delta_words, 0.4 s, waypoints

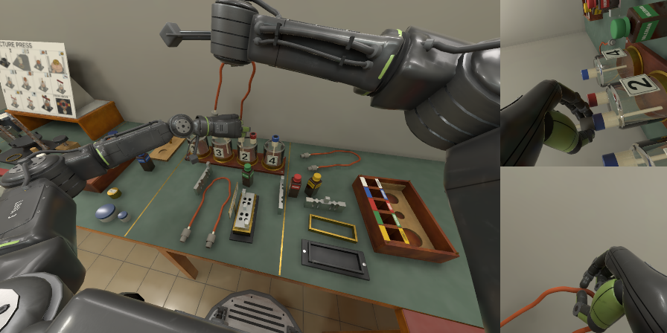R -40 97 510, -2 70 71, 0 -71 70, 0, tips 17 33 108, 19 51 109, 7 45 63, -10 43 56, -22 42 51. L -37 348 541, 34 47 82, -94 13 31, 15, tips 14 -31 124, 23 -60 126, 7 -63 126, -10 -42 56, -22 -42 51. Base. Head 13 45. Camera 510, 0 71 71, 100 0 0

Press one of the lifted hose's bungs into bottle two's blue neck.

R left 2 down 2 away 4 tipaway 0t501508495i502492495m500500500r500500500l501500500 L right 2 up 4 tipnear 1 tipleft 1 close 14t504476491i498515495m499514494r500500500l500500500 B500500501 E499500
